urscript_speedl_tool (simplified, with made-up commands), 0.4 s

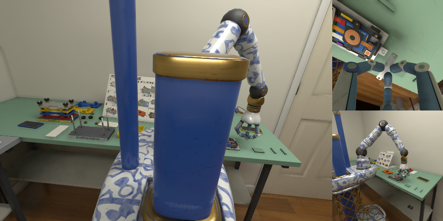R 436 443 724, 1 100 -1, 100 -1 -5, 12, tips 0 -16 133, 11 8 132, -11 7 131. Base. Camera 504, 2 40 92, 100 -5 0

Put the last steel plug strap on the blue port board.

speedl(in_tool([0.017, -0.109, 0.062, 0.00, 0.01, -0.01]), a=5)
rq_move(239)
set_thumb([0.000, 0.000, 0.000])
set_index([0.000, 0.000, 0.000])
set_middle([0.000, 0.000, 0.000])
set_base([0.000, 0.000, 0.000])
